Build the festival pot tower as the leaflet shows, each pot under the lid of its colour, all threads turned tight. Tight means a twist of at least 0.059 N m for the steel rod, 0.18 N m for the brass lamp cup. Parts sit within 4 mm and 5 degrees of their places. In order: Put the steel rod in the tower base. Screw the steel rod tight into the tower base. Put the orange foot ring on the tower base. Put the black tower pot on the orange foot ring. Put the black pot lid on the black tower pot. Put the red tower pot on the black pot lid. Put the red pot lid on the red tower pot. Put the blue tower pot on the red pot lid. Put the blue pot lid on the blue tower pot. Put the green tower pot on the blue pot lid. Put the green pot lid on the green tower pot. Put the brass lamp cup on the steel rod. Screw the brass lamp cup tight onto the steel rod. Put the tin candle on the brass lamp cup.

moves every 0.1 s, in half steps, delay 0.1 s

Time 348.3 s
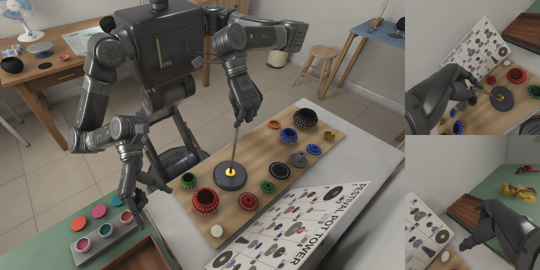C546 R471629309564567462449500414068t515491624i515603625m506544574r490540566l479539559e394642379 L528606365500600501454500589000t505462624i526444626m507456572r490458564l478460557e577573437

Lt511506500i490494500
Lt510503500i492498500
Lt506496499i496505499
Lt502488497i500513497
Lt501483496i502517496
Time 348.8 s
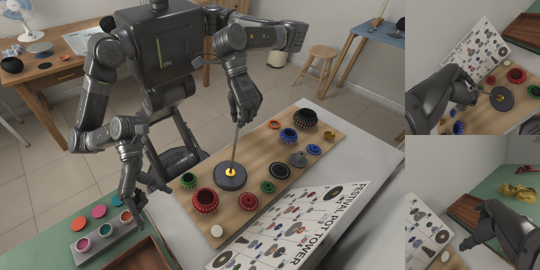C546 R471629309564567462449500414068t515491624i515603625m506544574r490540566l479539559e394641379 L528606365500600501454500589001t517465624i516441625m507456572r490458564l478460557e577573436

Lt497486496i502516495
Li503515495
Lt498486495i503515494
hold
Lt500485495i503515494
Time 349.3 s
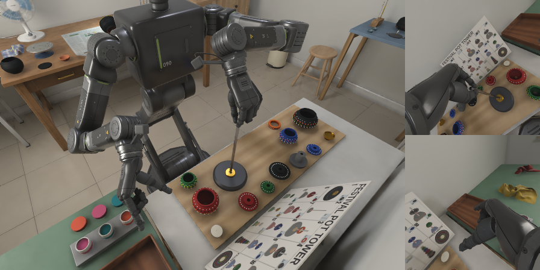C546 R471629309564567462449500414068t515491624i515603625m506544574r490540566l479539559e394641379 L527606365500600501454500589000t515462624i517445626m507456572r490458564l478460557e577572436

Li503514495
Lt500484496
Li500508497
Lt501487497
Lt493501500i502496502
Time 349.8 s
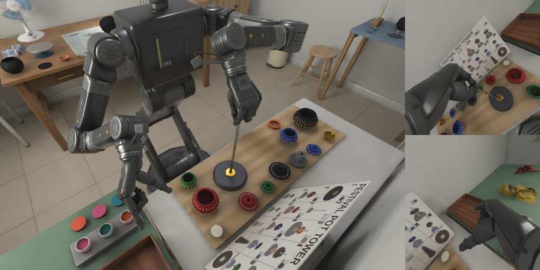C546 R471629310564567462449500414068t515491624i515603625m506544574r490540566l479539559e394641379 L527606365500600501454500589000t514458624i522451624m507456572r490458564l478460557e577573436

Lt491503500i505494502
Lt490503499i505494501
Lt496503499i502494500
Lt504505500i496493500
Lt510506500i491493500
